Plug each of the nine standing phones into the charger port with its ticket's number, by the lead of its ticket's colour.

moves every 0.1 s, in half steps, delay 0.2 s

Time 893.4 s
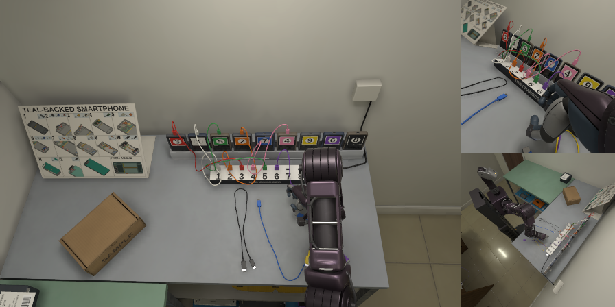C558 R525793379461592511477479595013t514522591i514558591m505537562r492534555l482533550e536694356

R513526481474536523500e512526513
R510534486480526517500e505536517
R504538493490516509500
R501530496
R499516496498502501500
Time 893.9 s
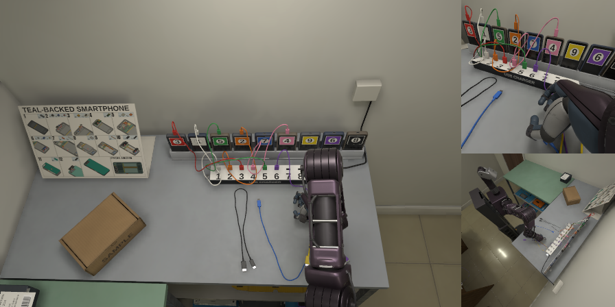C558 R528799376447584505507499600013t514522591i514558591m505537562r492534555l482533550e538700359

hold
hold
hold
B501500499
B506503491
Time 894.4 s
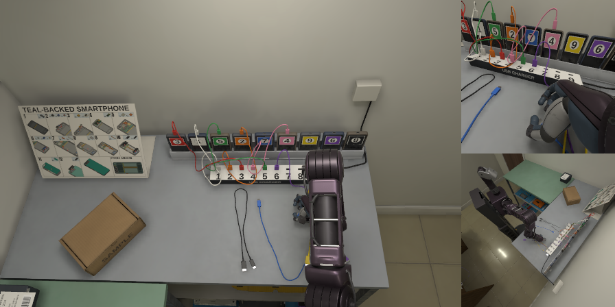C558 R528802375446584505509500600013t514522591i514558591m505537562r492534555l482533550e539704361

B517509477
B529515460
R493498496502500499500 B540520446
B547522437
B552524430
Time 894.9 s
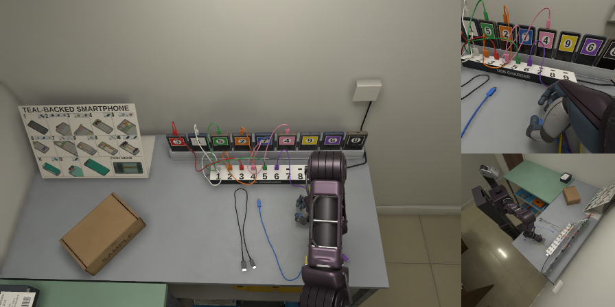C558 R530802374446584509517500599013t514522591i514558591m505537562r492534555l482533550e539703360

B554525427
B551524431
R500500500 B546522438
B537518449
B527513463
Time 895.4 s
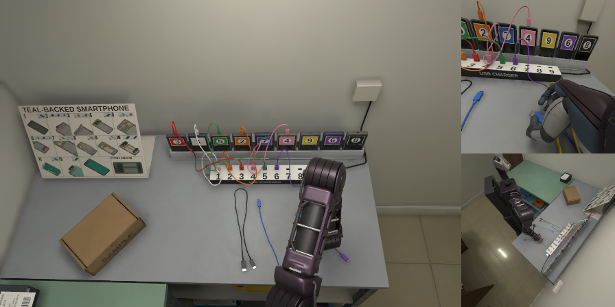C558 R532802371451584523541500591013t514522591i514558591m505537562r492534555l482533550e539704355

B515507479
hold
hold
hold
hold
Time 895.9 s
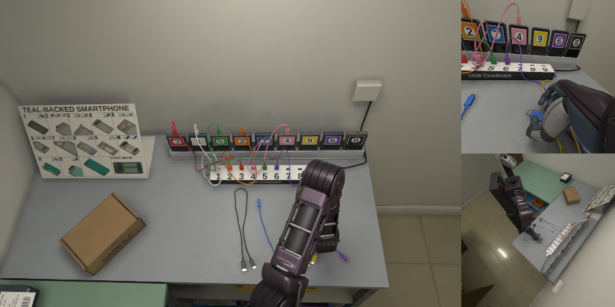C558 R533802370453584527549500587013t514522591i514558591m505537562r492534555l482533550e538704352

hold
hold
hold
hold
R502510501
R504522507500502500500
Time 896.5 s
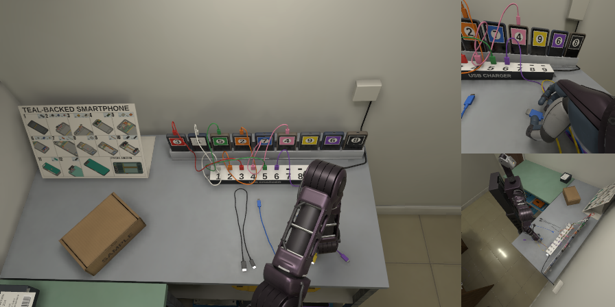C558 R534802370453584527549500587013t514522591i514558591m505537562r492534555l482533550e538704352

R507532508
R506534506500504500500
R503530503
R500524500
hold
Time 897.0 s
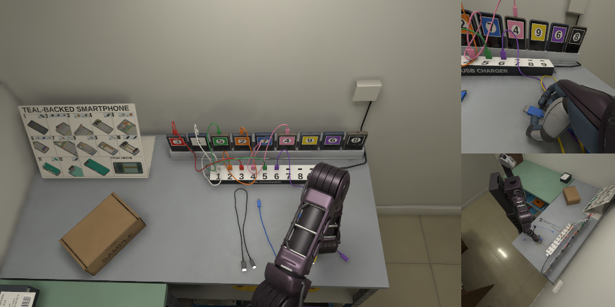C558 R535808372453584528551500586013t514522591i514558591m505537562r492534555l482533550e541709353

R498506499
hold
hold
Ri500500501
R498504499t499505501i500496501
R498500499
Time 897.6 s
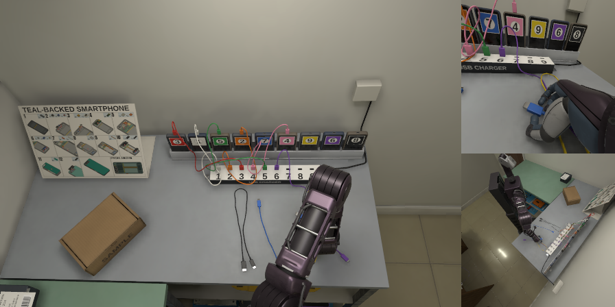C558 R535810372454584528551499586013t515522590i514557591m505537562r492534555l482533550e542711353

Rt500504500i501495500
R498500499i501495500
R498494499t500501500i501495500
R499484498t500500499i500497499
R498472499t500507497i501492496m500500498r500500498l500500498
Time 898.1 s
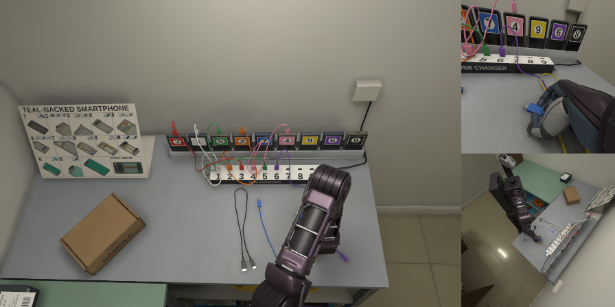C558 R535810372454584528551500586006t515526591i515552592m505537562r492534555l482533550e542711353

R498464499t501512494i502488493m500500497l501500498
R498468499t501513494i502488493r500500497
Rm500500497l501500498
Rr500500498
Rm500500497r500500498l500500498
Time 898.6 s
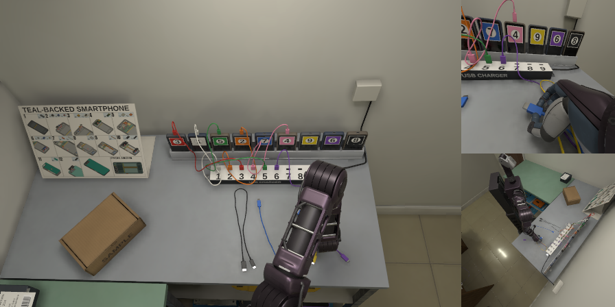C558 R535803372453584528551500586005t515526590i515550592m506537559r492534553l483533548e539705353

Rr500500498l500500498
hold
Ri502487493m500500498r500500498l500500498 B499500501
B496499506
B490497515
Rt503513494m500501498r500501498l500501499 B482494526
